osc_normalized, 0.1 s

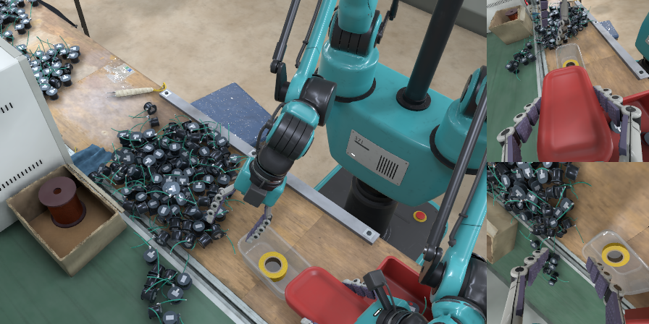R 595 -66 110, 36 -21 -91, -36 87 -34, 77. L 602 179 116, -7 -70 -71, -99 10 0, 97. Camera 953 295 932, -47 -43 -77, -68 73 0

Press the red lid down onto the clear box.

[0.029, -0.066, 0.019, -0.078, 0.012, 0.082, -0.38, -0.023, -0.126, -0.008, 0.000, 0.000, 0.000, -0.50]
